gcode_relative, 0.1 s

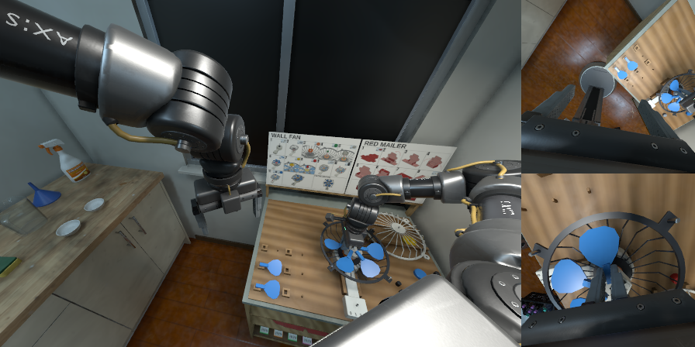R 339 -470 984, -1 0 -100, 85 -53 -1, 11. L 382 -61 1302, 0 0 -100, 0 -100 0, 110. Base. Head -22 39. Camera 130 -32 1636, 72 -29 -63, -37 -93 0

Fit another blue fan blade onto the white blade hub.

T1 G91 G1 X-0.3 Y0.2 Z-0.6 A0.0 B0.0 C0.0 S0.0
